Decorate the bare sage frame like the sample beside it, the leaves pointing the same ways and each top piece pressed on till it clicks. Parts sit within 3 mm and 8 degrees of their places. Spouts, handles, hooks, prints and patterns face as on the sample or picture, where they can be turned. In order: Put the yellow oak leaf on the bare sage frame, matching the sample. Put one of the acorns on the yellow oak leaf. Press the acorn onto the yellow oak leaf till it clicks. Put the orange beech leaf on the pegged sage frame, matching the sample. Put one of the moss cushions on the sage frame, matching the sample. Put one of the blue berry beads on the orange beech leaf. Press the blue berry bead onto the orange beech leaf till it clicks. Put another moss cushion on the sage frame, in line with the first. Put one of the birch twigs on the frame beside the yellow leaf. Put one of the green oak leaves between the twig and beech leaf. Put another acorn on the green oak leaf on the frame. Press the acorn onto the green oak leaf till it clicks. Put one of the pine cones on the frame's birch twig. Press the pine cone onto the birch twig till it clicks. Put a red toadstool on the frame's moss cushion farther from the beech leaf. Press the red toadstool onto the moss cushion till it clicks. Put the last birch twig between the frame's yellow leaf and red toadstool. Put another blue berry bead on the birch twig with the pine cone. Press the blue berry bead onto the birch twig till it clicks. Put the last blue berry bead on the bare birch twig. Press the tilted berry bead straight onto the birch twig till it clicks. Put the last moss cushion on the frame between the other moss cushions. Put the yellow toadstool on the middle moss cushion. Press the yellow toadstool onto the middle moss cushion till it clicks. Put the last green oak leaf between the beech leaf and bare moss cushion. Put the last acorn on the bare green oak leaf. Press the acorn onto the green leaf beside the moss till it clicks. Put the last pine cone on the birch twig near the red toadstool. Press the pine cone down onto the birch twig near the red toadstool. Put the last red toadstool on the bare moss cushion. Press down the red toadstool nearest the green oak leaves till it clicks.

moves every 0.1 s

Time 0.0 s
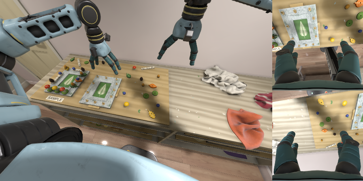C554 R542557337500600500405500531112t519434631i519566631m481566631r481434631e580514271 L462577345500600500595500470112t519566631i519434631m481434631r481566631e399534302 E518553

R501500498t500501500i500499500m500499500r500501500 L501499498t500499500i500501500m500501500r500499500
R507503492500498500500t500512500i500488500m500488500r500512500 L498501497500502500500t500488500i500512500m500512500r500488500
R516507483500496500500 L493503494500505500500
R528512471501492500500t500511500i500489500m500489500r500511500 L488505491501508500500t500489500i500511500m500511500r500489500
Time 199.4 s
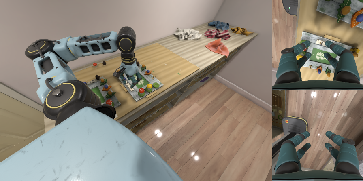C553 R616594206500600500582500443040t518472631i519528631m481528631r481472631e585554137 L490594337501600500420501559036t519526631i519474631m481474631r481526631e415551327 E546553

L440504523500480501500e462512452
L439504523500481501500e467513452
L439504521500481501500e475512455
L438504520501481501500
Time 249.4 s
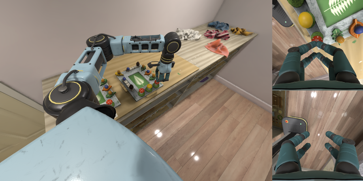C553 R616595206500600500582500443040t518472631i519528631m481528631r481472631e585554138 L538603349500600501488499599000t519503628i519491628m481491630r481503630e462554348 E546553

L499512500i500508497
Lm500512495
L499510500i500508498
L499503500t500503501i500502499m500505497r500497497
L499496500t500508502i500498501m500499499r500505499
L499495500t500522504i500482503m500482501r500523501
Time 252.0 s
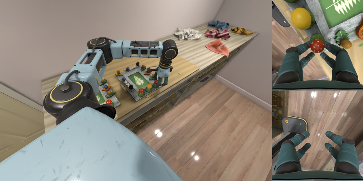C553 R616595206500600500582500443040t518472631i519528631m481528631r481472631e584554137 L537610348500600500488500599016t519515632i519483632m481484631r481515631e460556347 E546553

Lt500494498i500508497m500507498r500495498
Lt500491497i500512495m500511496r500490496
L499500500500499500500t500491497i500513495m500511496r500490496
L499499501500496500500t500491497i500514495m500509497r500491497
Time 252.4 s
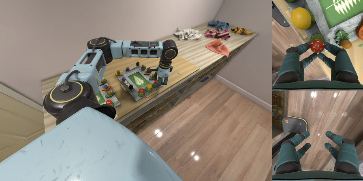C553 R616595206500600500582500443040t518472631i519528631m481528631r481472631e584554137 L537610349500600500488500599012t519513631i519485631m481493628r481507628e460556347 E546553

L499499501500492500500t500492497i500512496m500504499r500496499
L499499501500489500500t500494498i500511497m500501500r500499500
L498499501500488500500t500495498i500509497m500499500r500501500
L498499501500488500500t500496499i500507498m500498501r500502501
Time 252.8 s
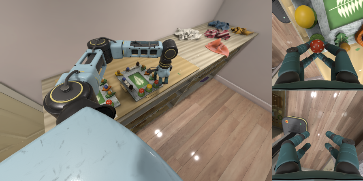C553 R616595206500600500582500443040t518472631i519528631m481528631r481472631e584554137 L537610349500600500475500597013t518513631i519484631m481493628r481508628e460557347 E546553

L498499501500489500500t500497499i500506498m500496501r500504501
L499499501500492500500i500505498
Lm500497501r500503501
hold
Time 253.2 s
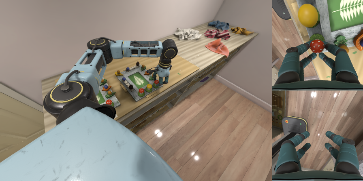C553 R616595206500600500582500443040t518472631i519528631m481528631r481472631e584554137 L537610349500600500467500594014t518514631i519484631m481490629r481511629e460557347 E546553

Lt501496499i500508498m500501500r500499500
Lt501495498i500509497m500502499r500498499
Lt500496499i500507498
Lt500499499i500502499m500500499r500501500
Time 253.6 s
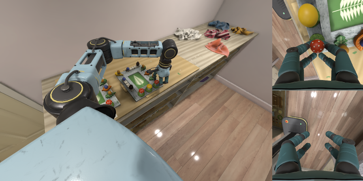C553 R616595206500600500582500443040t518472631i519528631m481528631r481472631e584554137 L537610349500600500467500594013t519514631i519484631m481491629r481510629e460557347 E546553

Lt500501500i500499500m500498501r500502501
Lt500503500i500496500m500495501r500505501
Lt500505500i500495500m500493501r500507501
Lt500515500i500486499m500484501r500514501
Lt500512500i500490500m500486501r500513501
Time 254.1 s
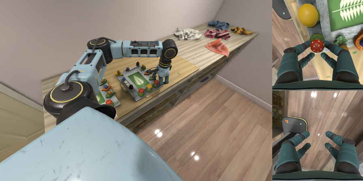C553 R616595206500600500582500443040t518472631i519528631m481528631r481472631e584554137 L537610350500600500467500594032t518523631i519475631m481481630r481519630e460557347 E546553

Lt500508500i500494500m500489501r500511501
Lm500494501
hold
L498498500
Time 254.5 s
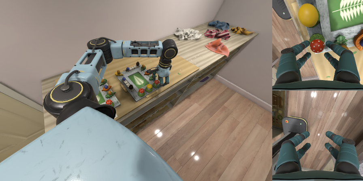C553 R616595206500600500582500443040t518472631i519528631m481528631r481472631e584554137 L537610350500600500467500594040t518528631i519472631m481473631r481527631e460557347 E546553

L495491499m500499500
L490482499t500505500i500494500m500494500r500506500
Re501500500 L478473498t500510500i500490500m500489500r500511500e481488499
L465468497r500510500
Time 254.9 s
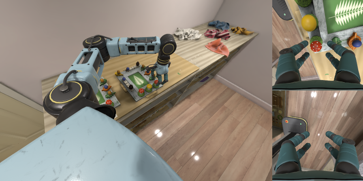C553 R616595206500600500582500443040t518472631i519528631m481528631r481472631e584554137 L532604349500600500467500594051t518534631i519466631m481467631r481533631e457555347 E546553

L452470496
L444475495
L439480495
L438482495
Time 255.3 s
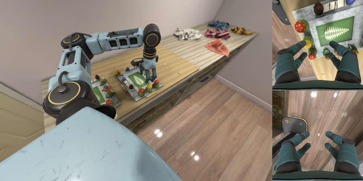C553 R616594206500600500582500443040t518472631i519528631m481528631r481472631e584554137 L513595348501600501467500594059t518538631i519463631m481462631r481538631e440551343 E546553

L438482495
L438482495
L438482495
L438482495
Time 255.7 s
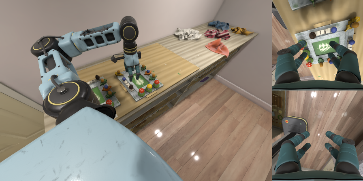C553 R616594206500600500582500443040t518472631i519528631m481528631r481472631e585554137 L492588346501600501467500594059t518538631i519462631m481462631r481538631e420550332 E546553

L438482495
L438483495e460505455
L438486495e465504450
L440491494e468498446
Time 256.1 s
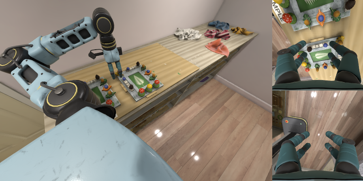C553 R616594206500600500582500443040t518472631i519528631m481528631r481472631e585554138 L470583345501600501467500594059t518538631i519462631m481462631r481538631e405551316 E546553

L448495495e475492450
L460497496e483487459
L476499497
L489499499
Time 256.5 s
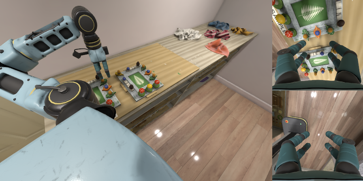C553 R616594206500600500582500443040t518472631i519528631m481528631r481472631e585554138 L457582343501600500467500594059t518538631i519462631m481462631r481538631e398548300 E546553

hold
hold
hold
hold
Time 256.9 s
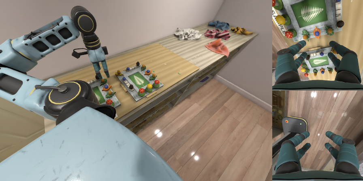C553 R616594206500600500582500443040t518472631i519528631m481528631r481472631e585554138 L457582343500600500467500594059t518538631i519462631m481462631r481538631e398547299 E546553

hold
hold
hold
hold
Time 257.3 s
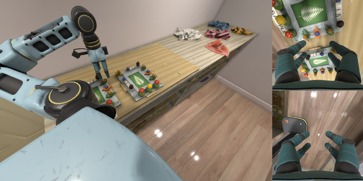C553 R616594206500600500582500443040t518472631i519528631m481528631r481472631e585554138 L457582343500600500467500594059t518538631i519462631m481462631r481538631e398547300 E546553

hold
hold
hold
hold
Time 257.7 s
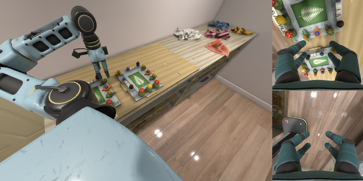C553 R616594206500600500582500443040t518472631i519528631m481528631r481472631e585554138 L457582343500600500467500594059t518538631i519462631m481462631r481538631e398547300 E546553

done
